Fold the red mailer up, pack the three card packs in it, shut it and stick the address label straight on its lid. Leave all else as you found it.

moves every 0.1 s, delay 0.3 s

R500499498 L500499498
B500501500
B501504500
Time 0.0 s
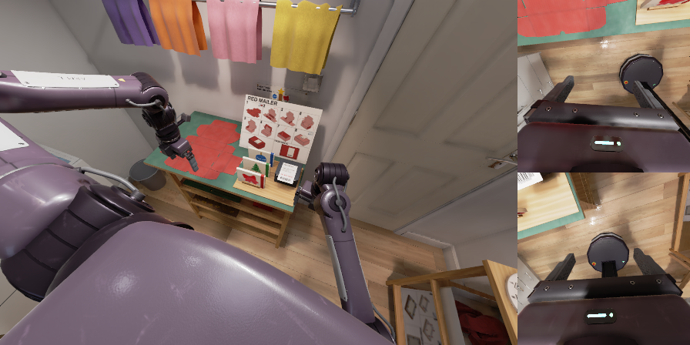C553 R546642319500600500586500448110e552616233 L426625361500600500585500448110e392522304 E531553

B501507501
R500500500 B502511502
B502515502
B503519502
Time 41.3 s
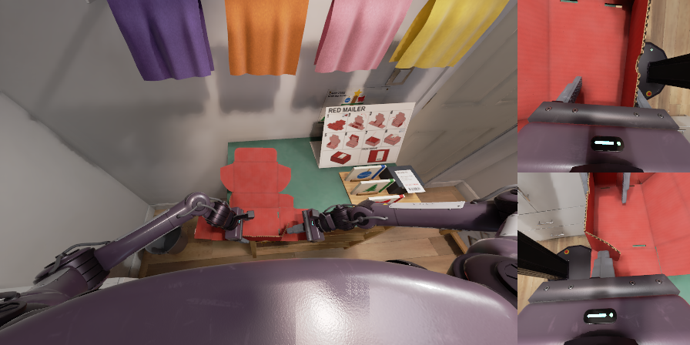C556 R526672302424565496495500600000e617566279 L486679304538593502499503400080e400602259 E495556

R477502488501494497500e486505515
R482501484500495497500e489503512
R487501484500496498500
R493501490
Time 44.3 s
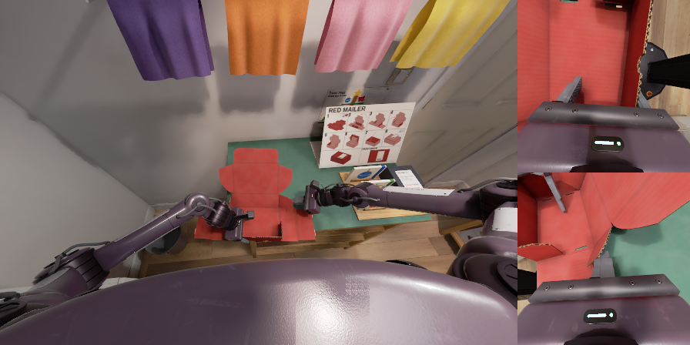C556 R531670331426565518523500597000e615567281 L486679304538593502499503400080e399602259 E495556

R472504499499504496500
R476508503499506497500
R480511506499506498500
R485513508499506498500
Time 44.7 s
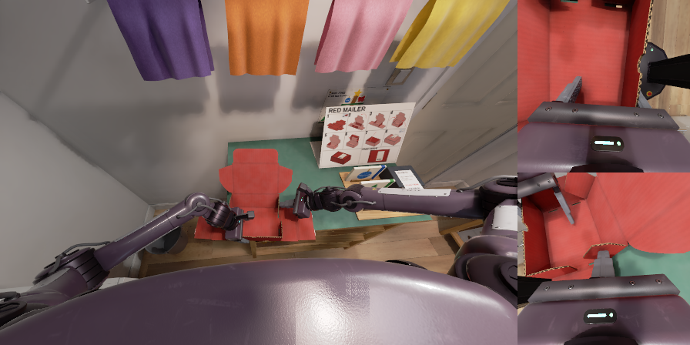C556 R520667327430568521528500596000e614567283 L486679304538593502499503400080e400602259 E495556

R489512509500505499500
R495507506500503499500
hold
R500500501
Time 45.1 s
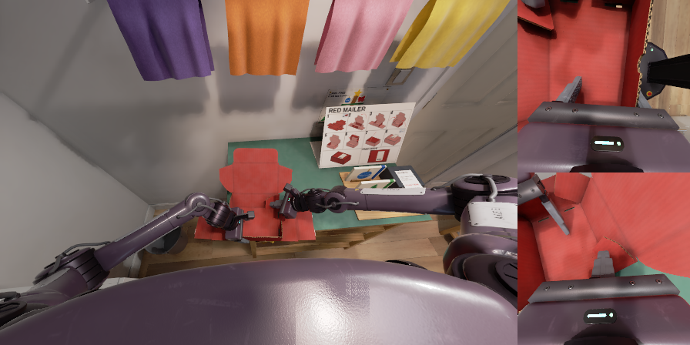C556 R511672330435572525536500593000e608573288 L486679304538593502499503400080e400602259 E495556

hold
hold
R500499498500499500500
R502491488499495496500
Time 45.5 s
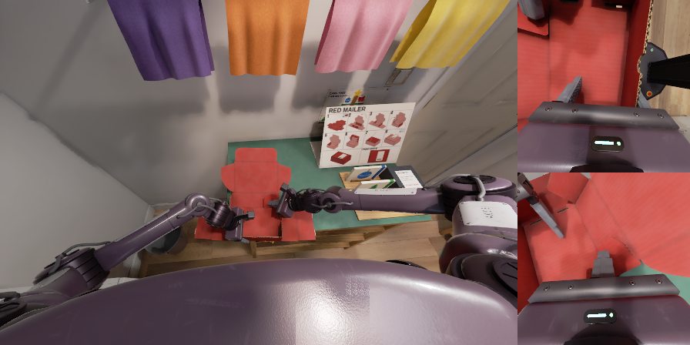C556 R510674331436572527539500592000e607574289 L486679304538592502499503400080e400602259 E495556

R505482477497490492500
R508475478497488490500
R510470483497487488500e506474506
R511465490497487487500e503472509
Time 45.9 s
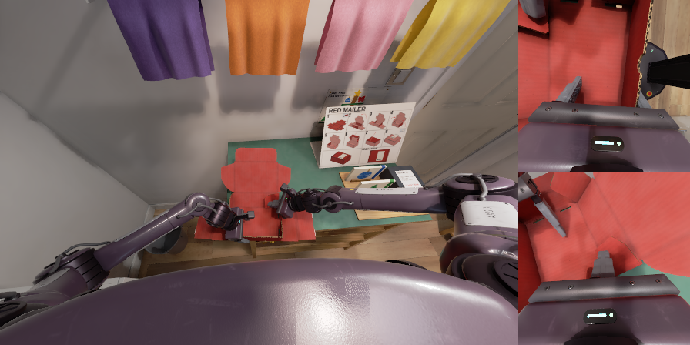C556 R510672329437574524536499593000e608573288 L486679304538592502499503400080e400602259 E495556

R512465495497489487500e500474510
R508478498498494492500e498485507
R503492499499498497500e498496503
R501499499499499499500
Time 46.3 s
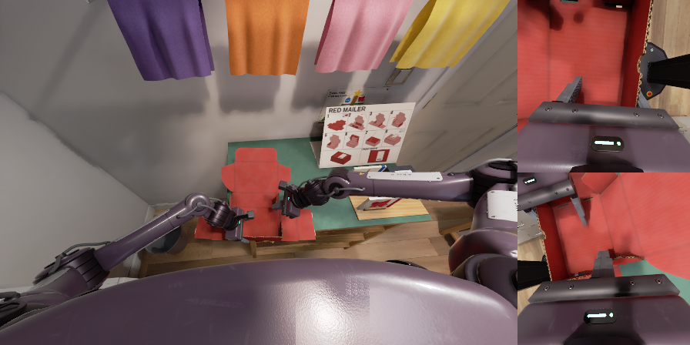C556 R514659322447584510518499598000e611562290 L486679304538592502499503400080e400602259 E495556

hold
hold
hold
hold
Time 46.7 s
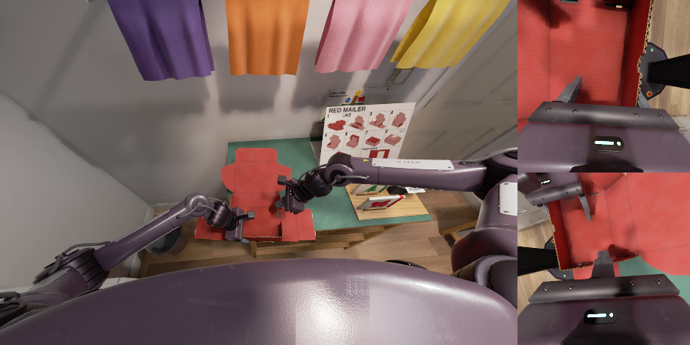C556 R516653321453588506512500599000e611558292 L486679304538592502499503400080e400602259 E495556

R500500500
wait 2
R502504505500499496540
R504507510500497492540
R505507512499497491540
R505507511499497491540
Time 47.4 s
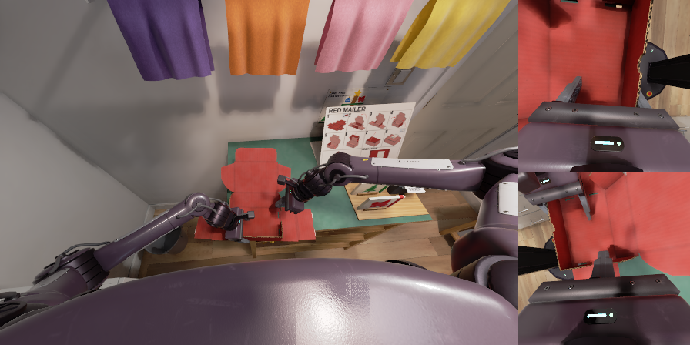C556 R517654321454589505512500599000e610558292 L486679304538592503499503400080e400602259 E495556

R505507511500497491540
R506507511500497491540
R506507511499497491529
R505508509499497491500
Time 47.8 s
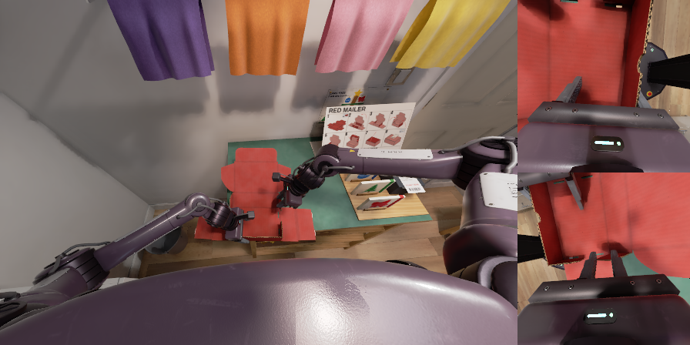C556 R519657326466594502506500600033e605558298 L486679304538592503499503400080e400602259 E495556

R503511502500498494500
R501514494
R501511488
R501505486
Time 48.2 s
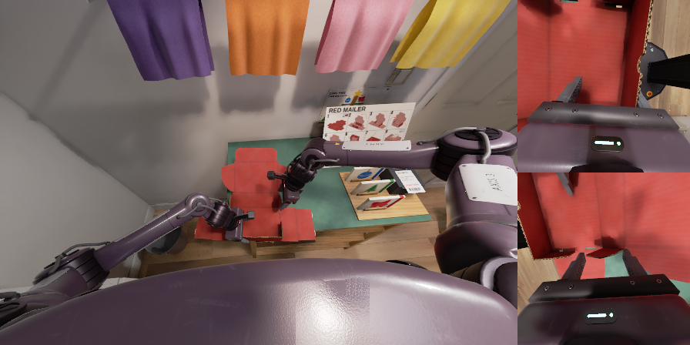C556 R521661331479598500502500600069e597558304 L487679304538592502499503400080e400602259 E495556

R500501484
R500500481
R500502480e502499499
R501503481
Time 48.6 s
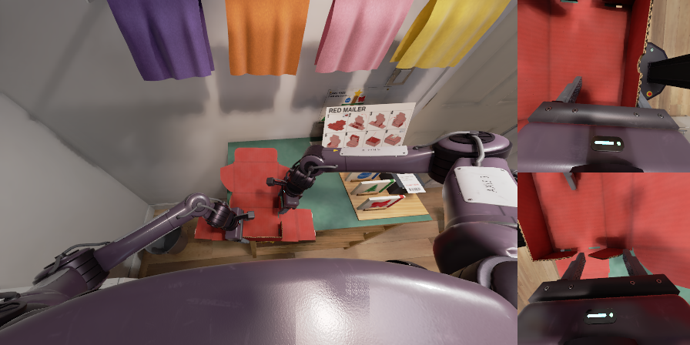C556 R521664326479598502502499600070e597560304 L486679304538592502499503400080e400602259 E495556

R501505481
R501507482
R501508482
R501510485
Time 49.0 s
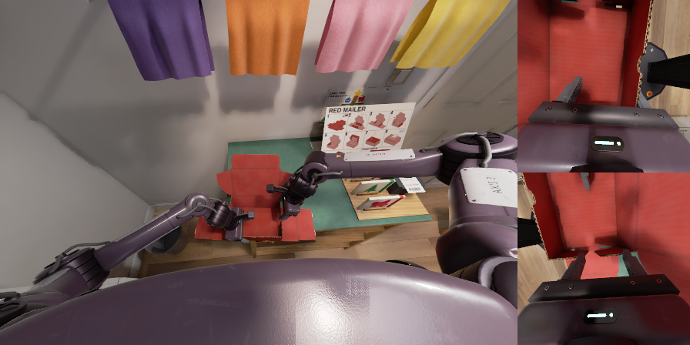C556 R521663319479598502502498600070e599559303 L487679304538592503499503400080e400602259 E495556

R500510490
R499512491
R499512491
hold
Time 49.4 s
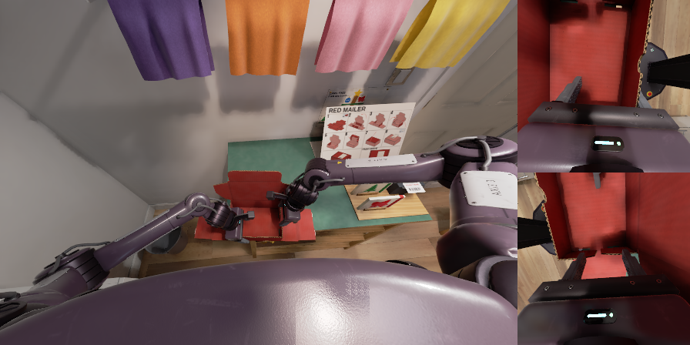C556 R520664315479598503502498600067e600561301 L486679304538592503499503400081e400602259 E495556

hold
hold
R501512492497499499497 L501491497
L501475496
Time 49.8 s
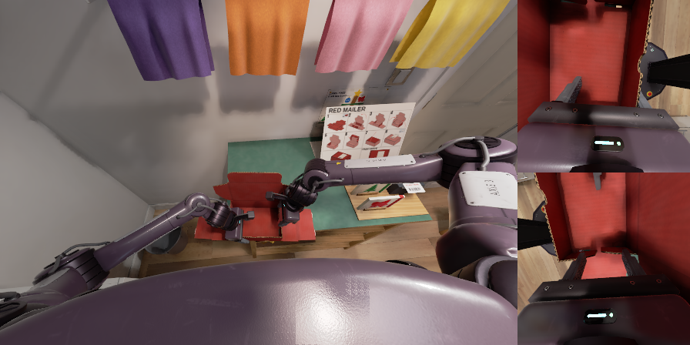C556 R520664315479598503502497600067e600561302 L486679304538592503499503400081e400602259 E495556

L502461496
L499457494
L490458495499497498500
R503511493499500499503 L480462498500493495500e473479493
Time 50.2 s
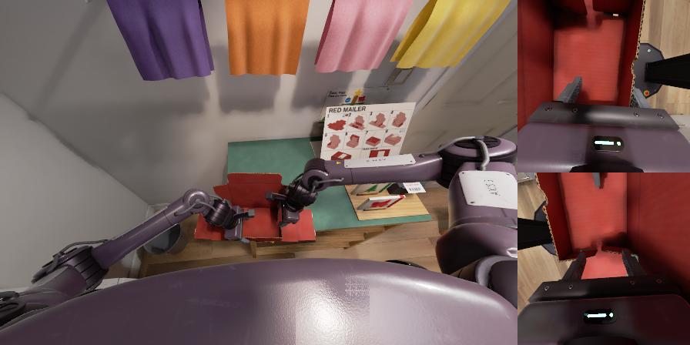C556 R519664314478598502502498600067e600561301 L487672303538593501499501400080e399602259 E495556

L469473501501489493500e463473478
L461484505501486491500e461470464
L457490506502484489500e463464458
L456493508502484489500
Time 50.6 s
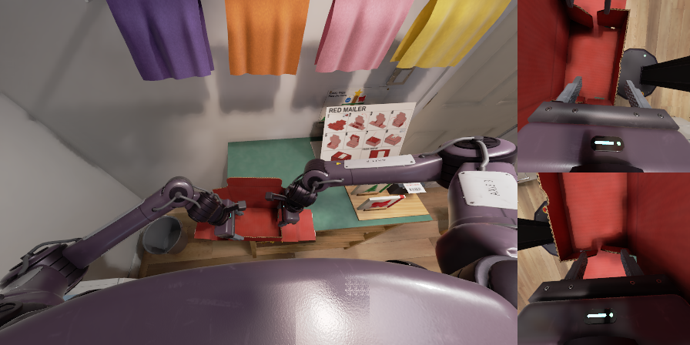C556 R519664313478598502502498600062e599561301 L481655302542591504507502400080e392596259 E495556

L454496511503485490500
R503511493498499499500 L452500514504485490500
L451505516504486491500
L451510519504487492500
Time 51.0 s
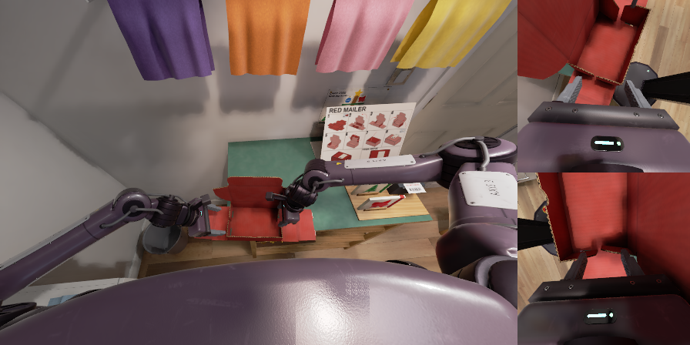C556 R520664314479598502502498600063e600561301 L462651306553583518530501405080e376580242 E495556

L451512520504487493500
L452514520504487493500
L456521519505488493500
L462529517506488493500
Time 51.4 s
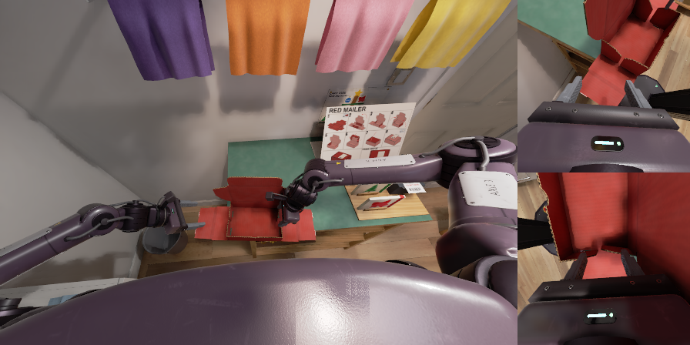C556 R520664314479598502502499600063e600561301 L440654314558574534550501413080e369564233 E495556

L474539513506488493500
L487546508505490494500
L498547503503494497500
L504543501501497499500
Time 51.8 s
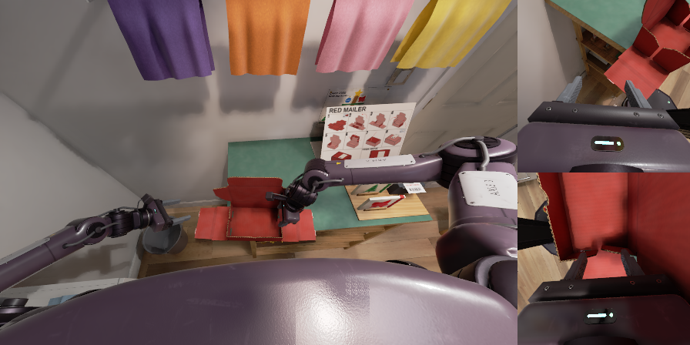C556 R520664313479598502502499600063e600561301 L421665322558564550565501424080e370566231 E495556

L512535500
L519525499
L521509499
L519493499
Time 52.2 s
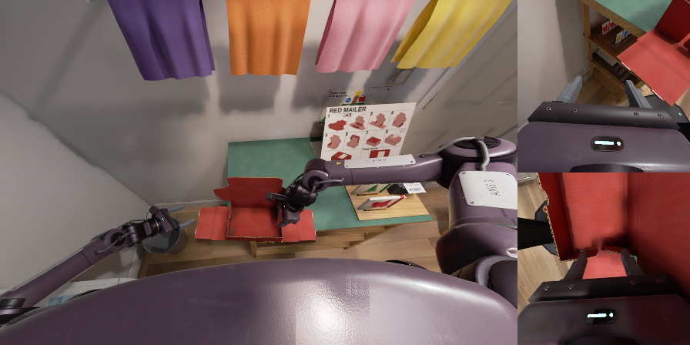C556 R520664314479598502502499600063e600561301 L420685324557559557571500429080e378584232 E495556

L512478499
L505469499
L504463499e484474496
L509460500
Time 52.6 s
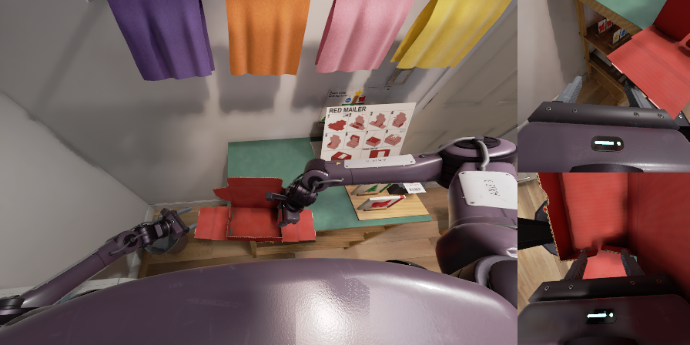C556 R520664314479598502502499600063e600561301 L428686324557560557571500429080e381589232 E495556

L516459499
L523459499499499501500
L530463498498496502500
L535468497498492502500
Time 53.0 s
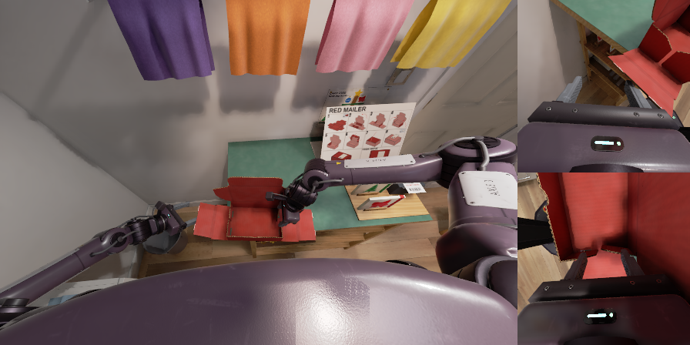C556 R520664314479598502502499600063e600561301 L431670323556560557571500429080e375578230 E495556

L539477495497488502500
L540484494498484501500
L539491493498482501500
L535496493498482501500
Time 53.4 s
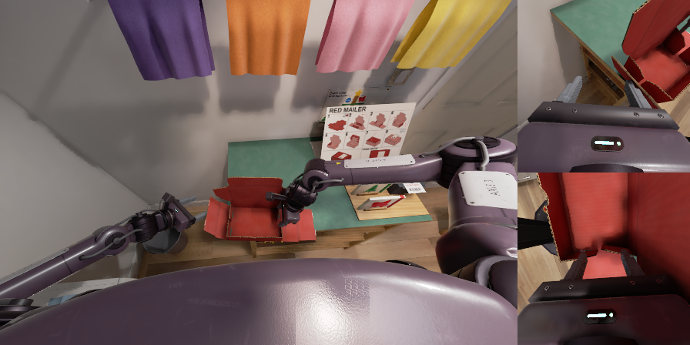C556 R520664314479598502502499600063e600561301 L444655322549563560577500436080e372570229 E495556

L531502493499482501500
L527509492500481500500
L522515492500482500500e542543489
L517520493499483500500
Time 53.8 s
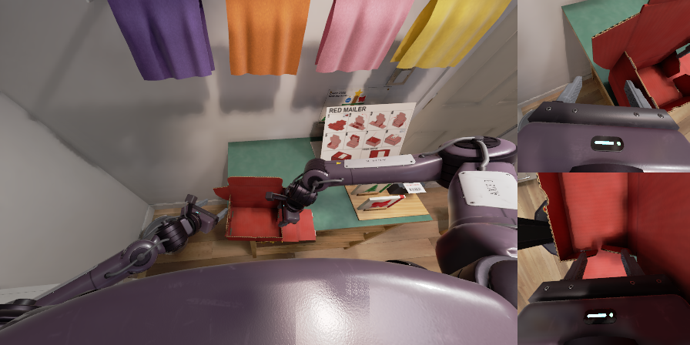C556 R520664314479598502502499600064e600561301 L459652320531566569591500459080e378583225 E495556

L513523495498484500500
L509525497496486501500
L505525500494491501500
L501524504493495501500
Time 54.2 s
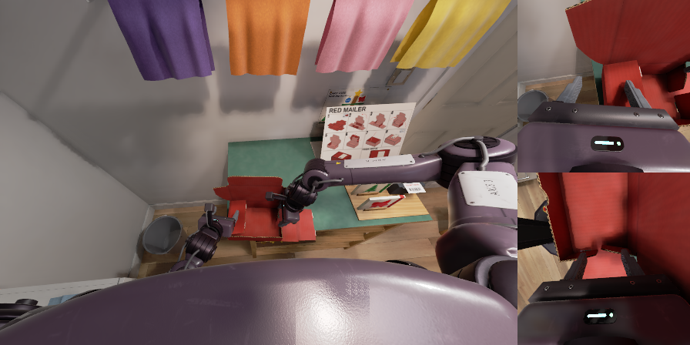C556 R520664314479598502502499600064e600561302 L467659317511567574599499486079e396602219 E495556

L499523506493498501500
L499520506494500501500
L499512503496500501500
hold
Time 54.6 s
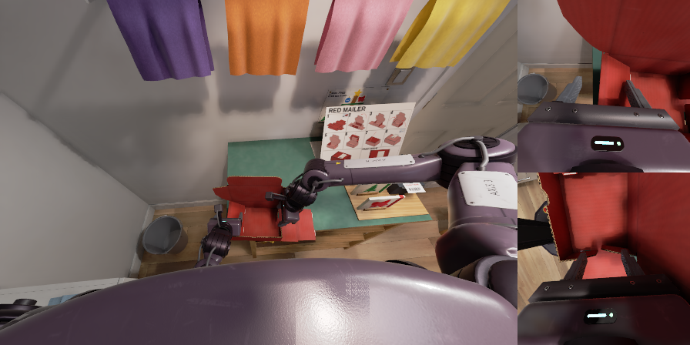C556 R519664314478598502502499600064e599561302 L469669318502573568600499499080e408610220 E495556

L500501499500500500500
hold
hold
L500500500500500500460
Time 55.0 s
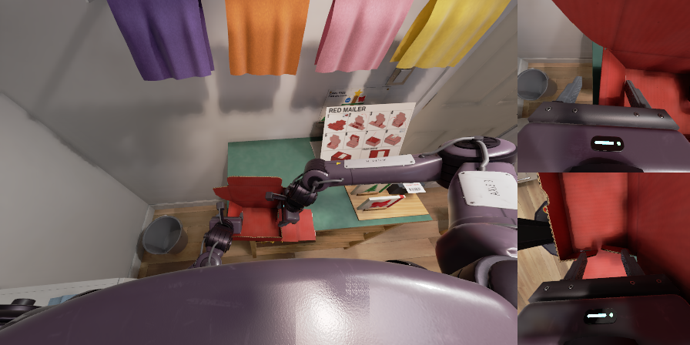C556 R519664314478598502502499600064e600561301 L469673319501576565600500499080e410611221 E495556

L500500500500500500460
L500500500500500501460
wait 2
L499500500500500500460
L499499499500500500460
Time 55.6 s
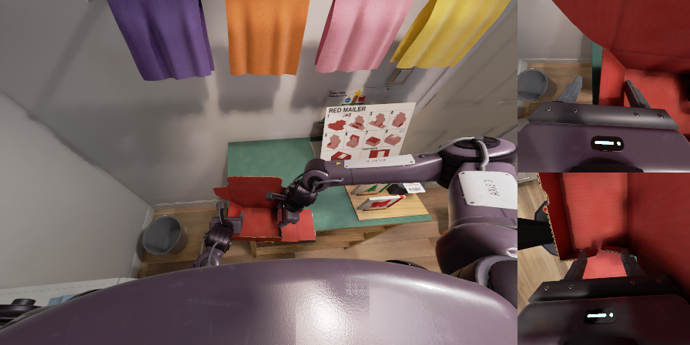C556 R519664314478598502502498600064e600561301 L469673319501576565600500498072e410611221 E495556

L498499499500500500464
hold
hold
hold
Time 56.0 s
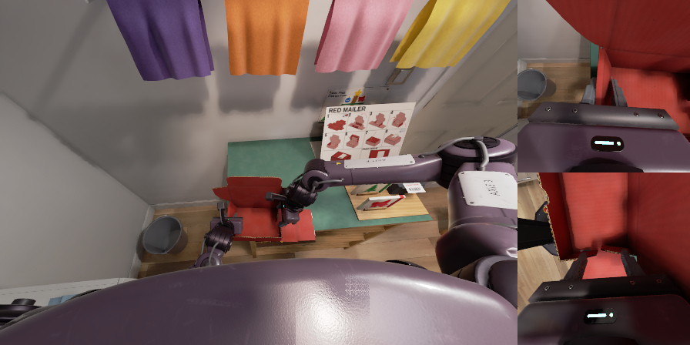C556 R519664314478598502501499600064e599561301 L469673319502576564600499498023e410611221 E495556

L500500501
L503499500
L503498501
hold
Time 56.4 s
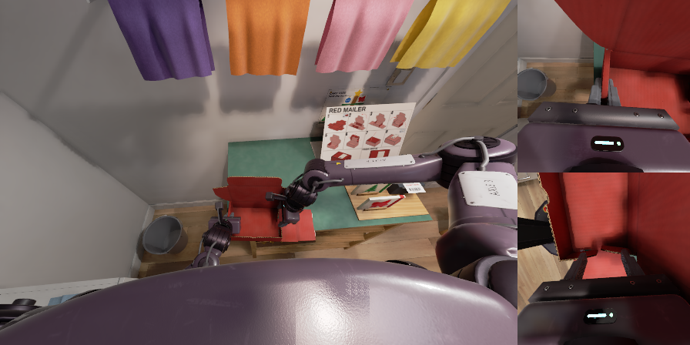C556 R520664314478598502501499600064e600561302 L468673319502576565600499498008e410611221 E495556

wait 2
L503502500500500500509
L503507500
L503510500
L503515500
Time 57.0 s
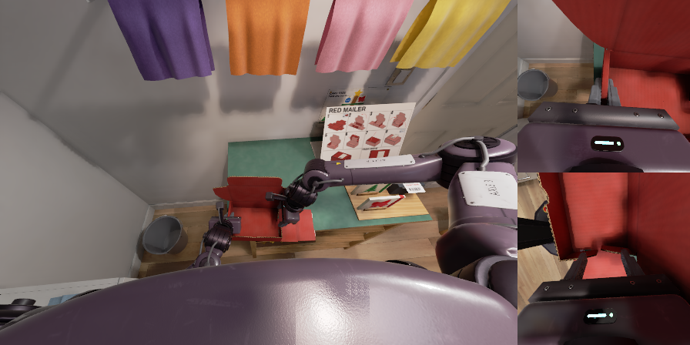C556 R520664314478598502502498600064e600561302 L468673319501576565600500498008e410611221 E495556

L502519500
L503515501500500499509
L502513501501500500500
L502512501
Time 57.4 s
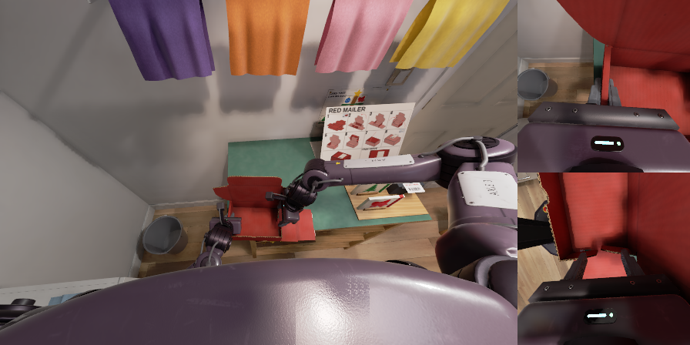C556 R520664314478598502502498600064e600561302 L468675320501577564600500498010e411611222 E495556

hold
hold
R500509495498500499516 L502508501503500500490
R497505495498500500500 L502506501
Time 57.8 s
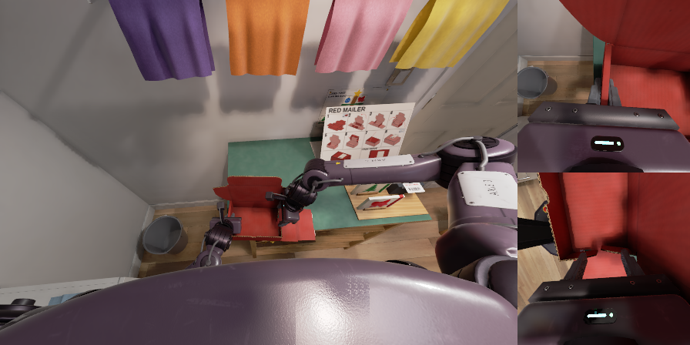C556 R520664314478598502502498600064e600561303 L468676320501578563600500499010e411612222 E495556

R498491493499503504500 L502505501
R503478491499506508500
R512474495501510511500
R521479498503512512500
R526487500503513512500
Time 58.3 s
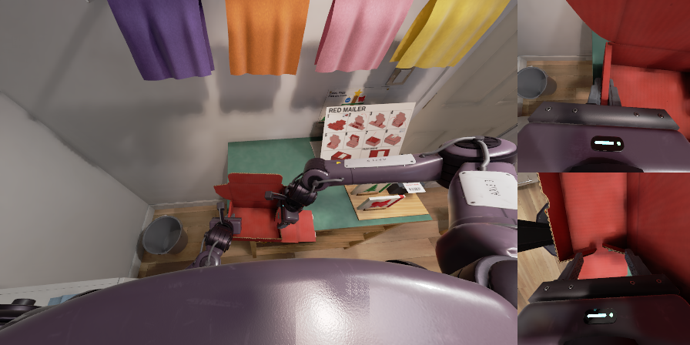C556 R519662312476597501504500600080e601561300 L469676319502578563600499498009e411611221 E495556

R529492501503513511500
R530494501503513511500
R530495502503513511500
R532497503504513510500
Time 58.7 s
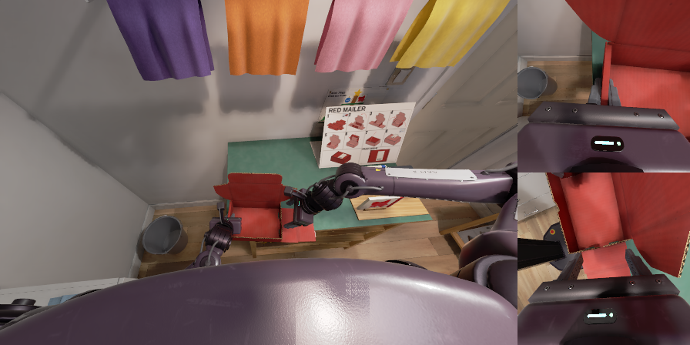C556 R527653312461592510521499598080e617556283 L468676319501578563600500498009e410611221 E495556

R534499505505513510500
R537503508505513510500
R539507510505514510500
R541509512506514510500 L501503500
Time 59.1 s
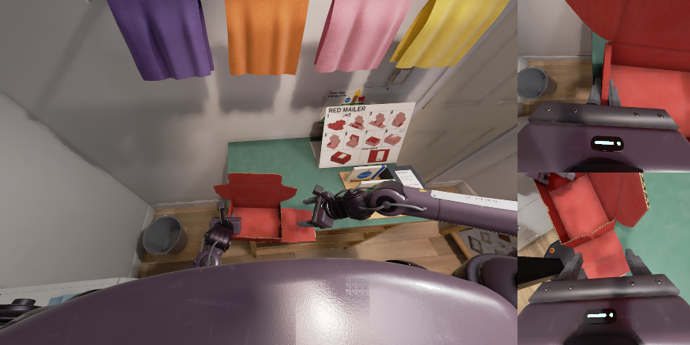C556 R541651313450584523540499591080e626551261 L468676319501578563600500498009e410611222 E495556

R542512513506513509500 L500502501503499499500
R537519512506512508500 L500501501503499496500
R529526509506511507500 L499501501503499492500
R517533505505508505500 L499502500502500489500
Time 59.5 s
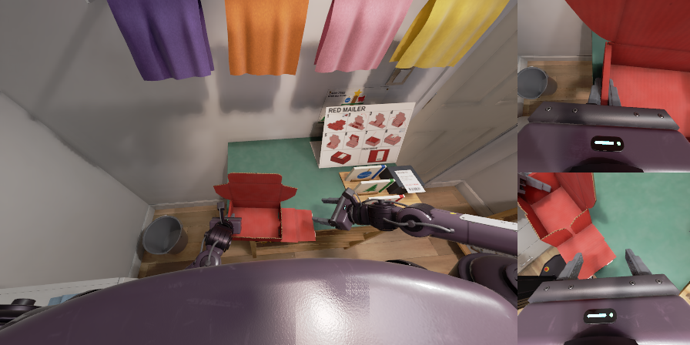C556 R558654317445573541559499581080e628546250 L468676319501578563600500498009e410612222 E495556

R503537501504505503500 L499502500502500489500
R492535500502503502500 L498502499502500492500
R485528499501502501500 L499502499502500495500
R478516499501502501500 L499502499502500497500
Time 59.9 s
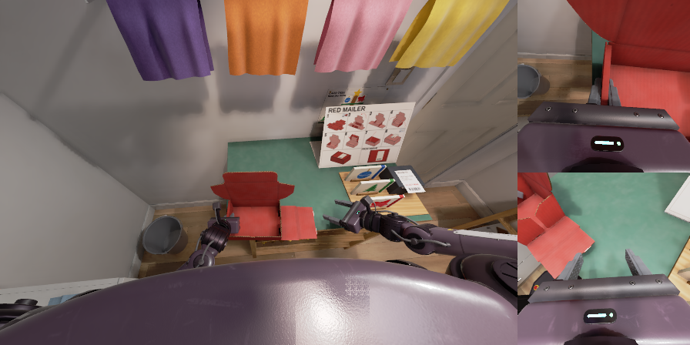C556 R571665321445563555571500571080e627552256 L468676319508577563600490499009e407610219 E495556

R475503499501501500500 L500501499502500499500
R478484499 L500502499502500504500
R484468499 L501502499502501508500
R482461500499500499500 L501502499502500510500e507506510
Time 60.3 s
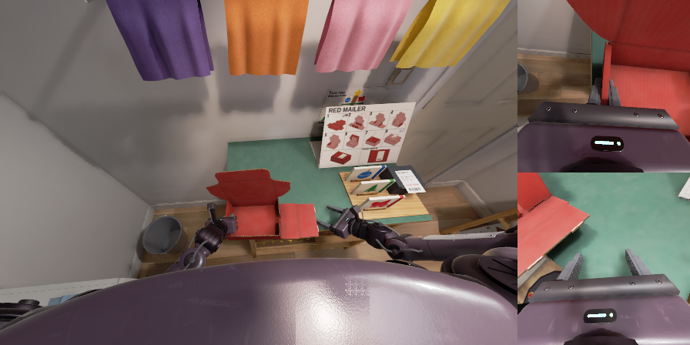C556 R566677321445560558573501568080e623564265 L468676319515576563598482499009e406608217 E495556

R475461500498501499500 L501503499502500510500
R468466498498506498500 L501505500502500507500
R464473497498510498500 L500507500502500505500
R461480496497513498500
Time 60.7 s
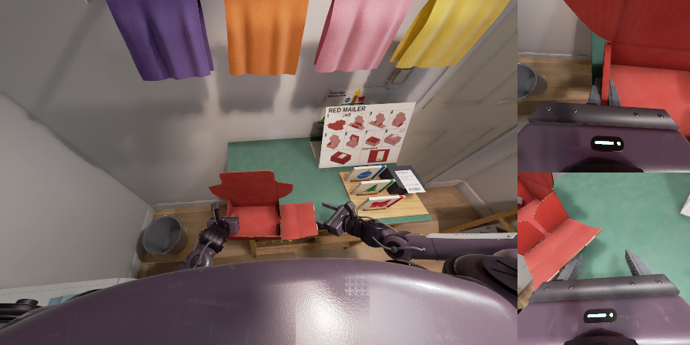C556 R557666321446561558573500568080e625557261 L468676319507577563600492499009e408610219 E495556

R460486495498516499500
R463493494498518499500
R467499494498519499500
R471504493499518499500e468549531
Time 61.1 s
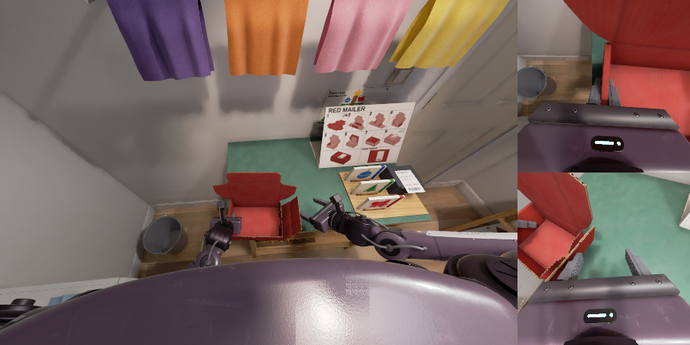C556 R543654321456565563582500558079e625556262 L468676320501578563600499498009e410612222 E495556

R476510492500518500500e459554527
R480516493500517500500
R483520494499516500500e455551505
R488522495498515500500e462544493
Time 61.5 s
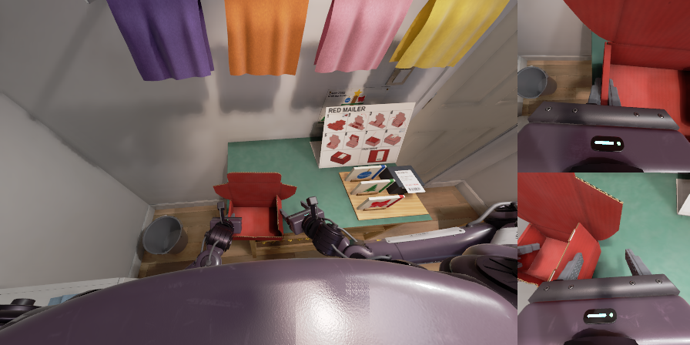C556 R529653319476567571595500533079e616574274 L468676319501578563600500499009e410612222 E495556

R493524497497514499500e470535486
R496524500495510499500e485520487
R499523504493505500500e500505491
R502522506493502499500e509498493
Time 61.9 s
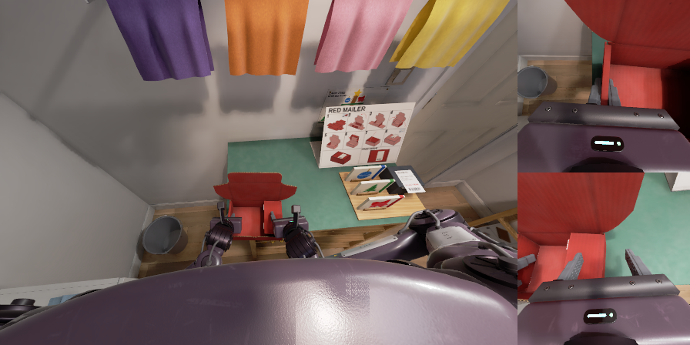C556 R522660316494568573600501508080e598595277 L469676319501578563600500499009e411612222 E495556

R503520506494500499500e509496493
R501512504
hold
R501501500
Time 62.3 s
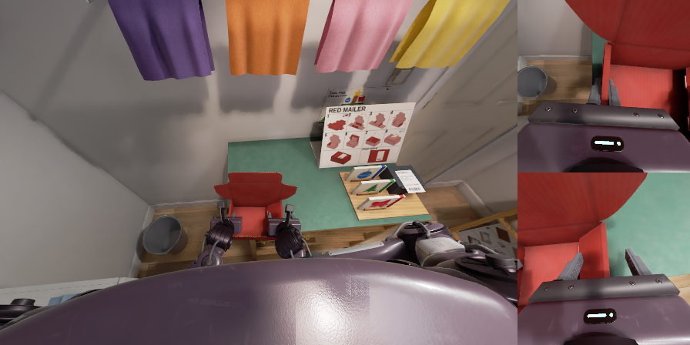C556 R521670318501574567600500498080e595600273 L469676320501578563600500499009e411612222 E495556

R501501500
R501501500499500500460
R501500500499500500460
R501500500500500499460
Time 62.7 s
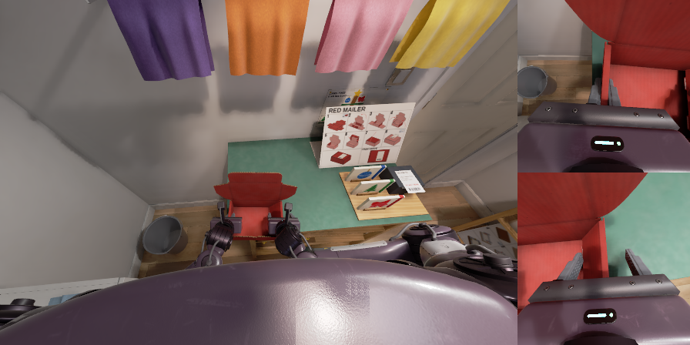C556 R521673318501576565600500498080e597600272 L469676319501578563600500499009e411612222 E495556

hold
R500500500501500500460
R500499500500500500460
R501499500500500500460
